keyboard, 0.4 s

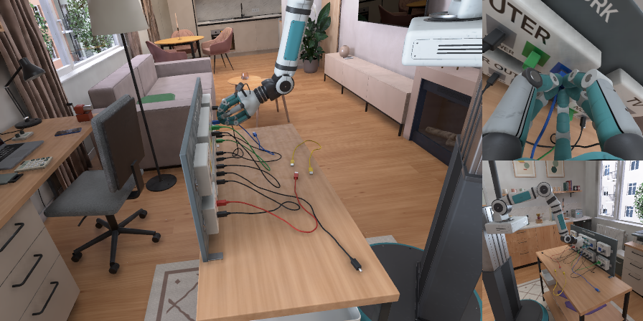R -106 379 1023, -91 41 -8, 5 28 96, 10, tips 0 -13 145, 11 -4 144, 7 10 145, -7 12 145, -12 -5 146. Base. Camera 1410, -4 48 87, 100 9 0

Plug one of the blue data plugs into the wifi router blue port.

> a5 r1 x10
